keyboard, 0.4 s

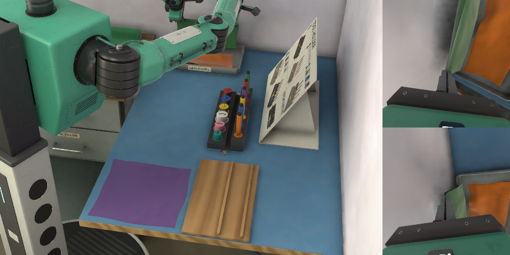R 169 1015 2016, 11 79 60, -15 61 -78, 2. L -41 1013 2053, 12 79 60, -15 61 -78, 2. Base. Camera 1158, 0 60 80, 100 0 0

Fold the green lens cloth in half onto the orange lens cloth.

R> a1 f3 s1 L> f3 s2
